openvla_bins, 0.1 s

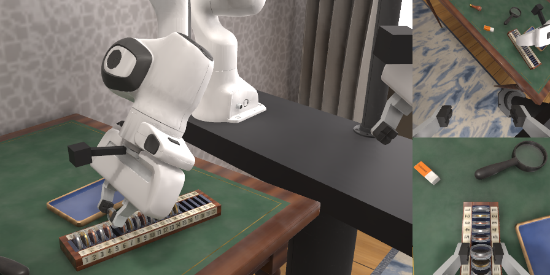R -143 112 716, -45 89 3, -58 -32 75, 31. L 189 16 437, -59 73 34, -12 -50 86, 80. Camera 435, 0 -92 -38

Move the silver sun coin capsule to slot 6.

128 130 129 128 128 128 81 128 128 128 128 128 128 255
